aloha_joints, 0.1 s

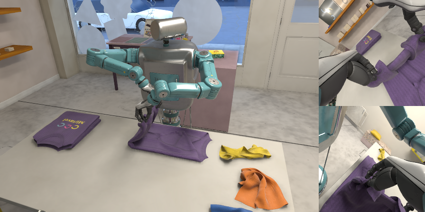R joints 114 28 -107 121 97 -38 0, 359 17 977, 0 0 -100, 0 100 0, 0, tips 13 43 123, 26 52 124, 4 56 125. L joints 86 21 -70 79 -83 72 143, 528 16 977, 0 0 -100, 0 100 0, 0, tips 11 -41 123, 21 -54 125, 3 -56 125. Torso joints 278. Base. Camera 1466 445 1618, -82 -30 -48, -32 95 -4
[1.495, 0.374, -1.223, 1.380, -1.450, 1.256, 2.491, 0.00, 0.011, -0.041, 0.123, 0.021, -0.054, 0.125, 0.003, -0.056, 0.125, 1.983, 0.491, -1.865, 2.110, 1.685, -0.660, 0.002, 0.00, 0.013, 0.043, 0.123, 0.026, 0.052, 0.124, 0.004, 0.056, 0.125, 0.278, 0.000, 0.000, 0.000]

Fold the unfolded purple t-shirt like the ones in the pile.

[1.496, 0.371, -1.224, 1.378, -1.451, 1.257, 2.492, 0.00, 0.019, -0.072, 0.107, 0.020, -0.033, 0.114, 0.004, -0.045, 0.120, 1.983, 0.496, -1.865, 2.113, 1.685, -0.659, -0.001, 0.00, 0.019, 0.072, 0.107, 0.020, 0.037, 0.116, 0.005, 0.045, 0.120, 0.278, 0.000, 0.049, 0.000]
